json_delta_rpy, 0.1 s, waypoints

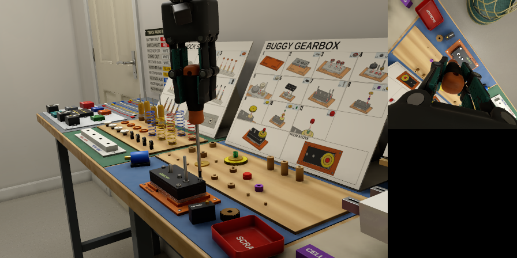R 715 -123 196, 1 0 -100, -25 97 0, 30. Camera 214 -556 291, 73 64 -24, 65 -76 -6

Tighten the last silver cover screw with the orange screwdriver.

{"arm": {"position": {"x": 0.2, "y": -0.4, "z": -2.3}, "rotation": {"roll": 0.2, "pitch": 0.5, "yaw": -37.6}, "grip": 0.19}}
